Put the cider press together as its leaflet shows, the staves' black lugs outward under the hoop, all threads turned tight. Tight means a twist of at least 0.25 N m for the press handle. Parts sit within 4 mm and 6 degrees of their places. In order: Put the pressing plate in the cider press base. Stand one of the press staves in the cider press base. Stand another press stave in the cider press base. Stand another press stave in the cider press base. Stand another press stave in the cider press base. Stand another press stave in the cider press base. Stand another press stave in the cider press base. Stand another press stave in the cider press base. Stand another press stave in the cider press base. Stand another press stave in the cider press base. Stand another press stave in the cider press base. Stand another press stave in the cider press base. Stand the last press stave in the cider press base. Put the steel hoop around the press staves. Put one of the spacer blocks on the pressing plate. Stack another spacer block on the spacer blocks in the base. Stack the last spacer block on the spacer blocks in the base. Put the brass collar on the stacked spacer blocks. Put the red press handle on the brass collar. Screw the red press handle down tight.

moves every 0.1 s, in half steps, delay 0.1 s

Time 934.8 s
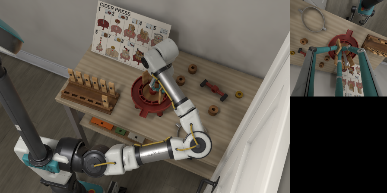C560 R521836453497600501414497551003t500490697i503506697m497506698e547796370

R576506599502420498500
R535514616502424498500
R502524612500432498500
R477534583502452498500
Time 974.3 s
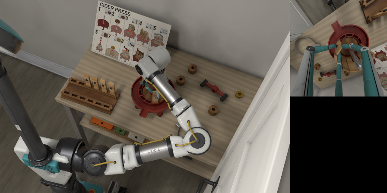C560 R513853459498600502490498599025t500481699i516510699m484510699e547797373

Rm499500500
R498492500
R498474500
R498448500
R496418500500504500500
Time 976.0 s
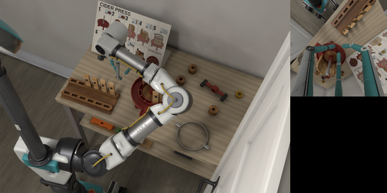C560 R472837475500600501515499599027t500480699i517510699m482511699e527772405

R367548550502518500500e423492590
R367548550502518500500e417494587
R371548547502516500500e415500583
R385548541500514502500e422508574
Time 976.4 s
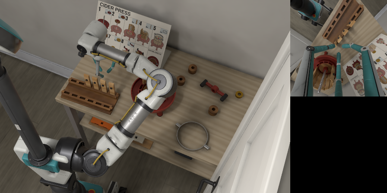C560 R447846485500600500527500596027t500480699i517510699m482511699e512770421

R404548535500514502500
R424546528502512502500
R445542519502510500500
R465528510
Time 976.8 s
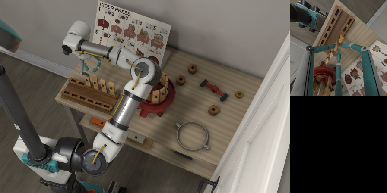C560 R431854491500600499534501594027t500480699i517510699m482511699e499771433

hold
hold
hold
hold
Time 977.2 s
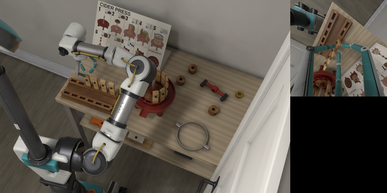C560 R426859493500600500537500593027t500480699i517510699m482511699e496772435

hold
hold
R498512500
R498528502500502500500
R498538502
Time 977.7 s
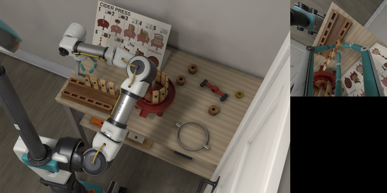C560 R426859493500600500537500593027t500480699i517510699m482511699e496772435

R498538502500504500500
R496534500e502512506
R496528498t500502500i498499500m502498500
R498518498t500505500i496498500m504497500
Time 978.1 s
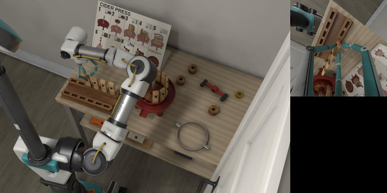C560 R426866493500600500539500592027t500480699i517510699m483510699e496775437

Ri496498500
Rt500505500i496498500m504498500
Rt500505500i496498500m504498500
Rt500505500i496498500m504498500
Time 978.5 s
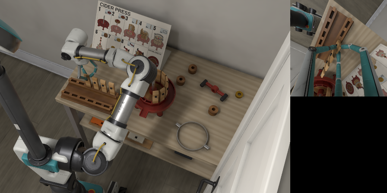C560 R426868493500600500539500592017t500485699i513508699m487508699e496776437

Rt500499500i496497500m499500500
Ri496496500m499500500
Rt500503499i500498499m501498499
Rt500520493i483489491m521487491
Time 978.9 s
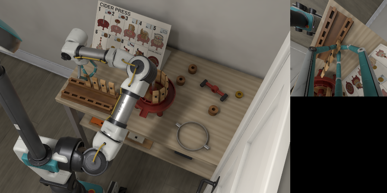C560 R426868493500600500539500592013t500485700i509506700m488508700e496776437

Rt500535484i465479478m539477478
Rt500544476i455471468m544471469
R496494498t500542478i458470470m539471472
R496476498i457471469m542471470
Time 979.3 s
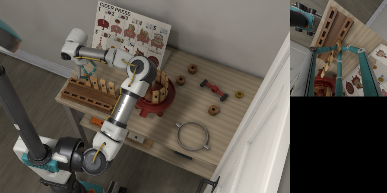C560 R426868493500600500539500592003t500490698i504507697m497507697e496776437

R496452498t500539480
R498424500
R498400500e497464480
R498376498e491454475
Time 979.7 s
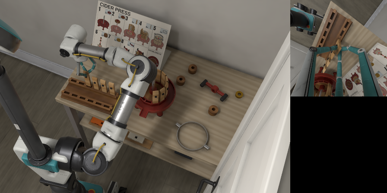C560 R426860493500600500539500592003t500490698i504507697m497507697e496773436

R500362494e492452471
R523370479e512456459
R554394463e541466446
R589436443e576482430
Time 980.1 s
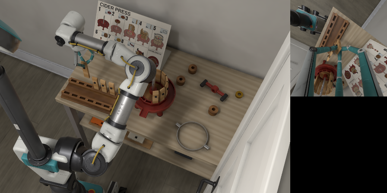C560 R428839492500600501539500592003t500490698i504507697m497507697e496765431

R614474428e601502418
R627500421500498498500e611518410
R629510419e612530404
R629512419502498498500e608538398
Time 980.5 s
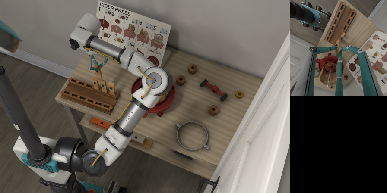C560 R447834481500600501538499592003t500490698i504507697m497507697e511764418

R627512417e600544394
R627512419e595552389
R627510419500500498500e587558387
R627512419e579566384
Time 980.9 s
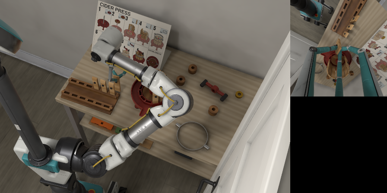C560 R467836469500600503538498593003t500490698i504507697m497507697e528770400

R625512419500500498500
R621514425
R610518438500500496500
R584528467
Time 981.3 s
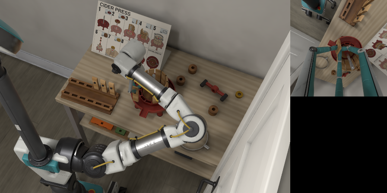C560 R492839454500600503538497593003t500490698i504507697m497507697e541782380

R554536493
R526528507
hold
hold
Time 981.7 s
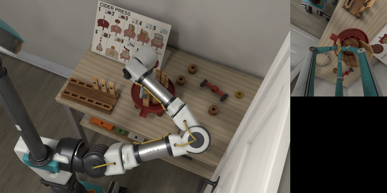C560 R502844453501600503538497593003t500490698i504507697m497507697e545790373

hold
hold
hold
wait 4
R501500510
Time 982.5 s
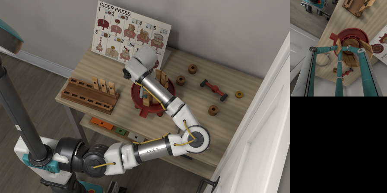C560 R502844453502600503538497593003t500490698i504507697m497507697e545790373

R507504522500500502500
R512506533e497496514
R514508535
R509508525
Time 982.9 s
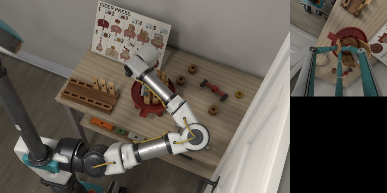C560 R503845457500600503538497593003t500490698i504507697m497507697e545790375

R503508512
R500508504
R498510500
R498512500
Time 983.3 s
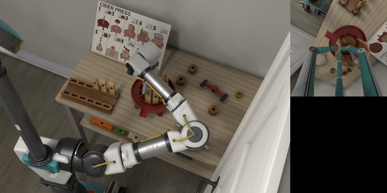C560 R504847459500600503538497593003t500490698i504507697m497507697e544790377

R498512498
R498508498
R496504498
hold
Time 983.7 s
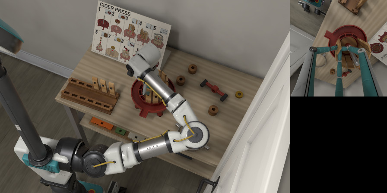C560 R504849459501600503538497593003t500490698i504507697m497507697e545791376

hold
hold
R498506498
R498514498
R498518498
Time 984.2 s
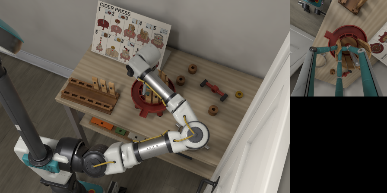C560 R504850459501600503538497593003t500490698i504507697m497507697e545791376

R496514500t500530486i466477479m533477479
R496508500t500511496i488492494m512492494
Rt500499500i501500500m500500501
R498500500t500499500i501500500m499500500
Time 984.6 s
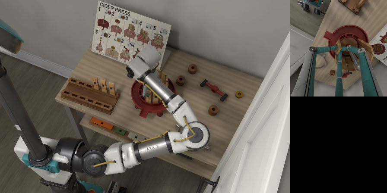C560 R504853459501600503538497593004t500490698i504507697m497507697e545792376

Rt500499500i501500500m499500500
Rt500499500i501500500m498500500
Rt500495500i506502500m494502500
Rt500493501i509502501m491502501
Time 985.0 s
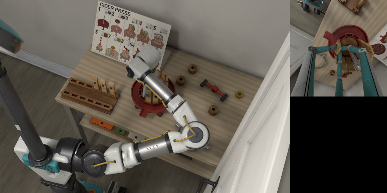C560 R504853460501600503538497593009t500487698i506508698m494508698e545792377

Rm491501501
Rt500499501i504500501m495500501
Ri502500501
Rm499500501
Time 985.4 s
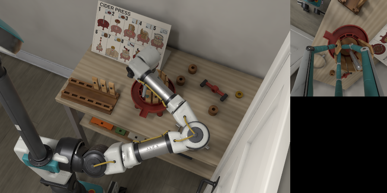C560 R504853460501600503538497593024t500480699i515510699m485510699e545792377

hold
R498498500t500499500
R498494500
R498472500
R496444498
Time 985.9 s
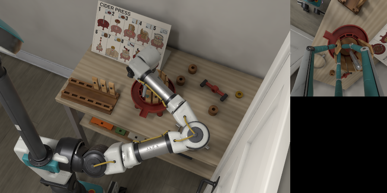C560 R504853460501600503538497593026t500480699i516510700m484510700e545792377

R496412498e488464503
R488392501498500500500
R455398517
R414422535t500499500i501500500m499500500
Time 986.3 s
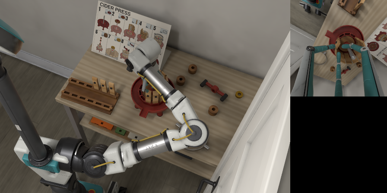C560 R504841460500600503538497593026t500480699i516510700m484510700e543787377

R381462549
R363496556498500500500e447446591
R358526558e445458593
R361546556e442470595
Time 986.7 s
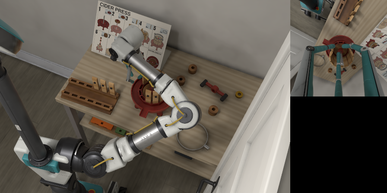C560 R485833468501600501538498593027t500479699i517510700m483510700e535776390

R363558554500498502500e440482597
R365562554e436490598
R367562554e430496600
R369562555500500502500e426502598
